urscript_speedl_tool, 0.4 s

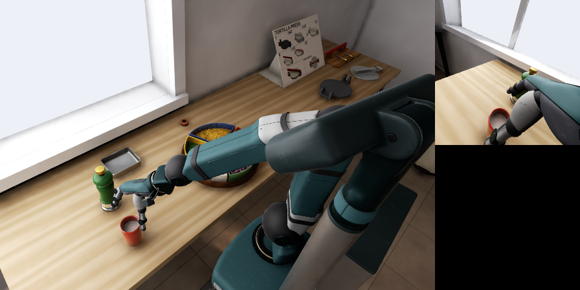R -200 710 439, -24 91 -33, -81 0 59, 96, tips 16 -12 123, 21 101 126, 4 107 125. Camera 1645, 5 69 72, 100 -7 0

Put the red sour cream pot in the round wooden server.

speedl(in_tool([-0.035, 0.000, 0.080, 0.00, 0.00, 0.00]), a=5)
rq_move(26)
set_thumb([0.000, 0.021, 0.004])
set_index([0.000, -0.013, 0.003])
set_middle([0.000, -0.015, 0.001])
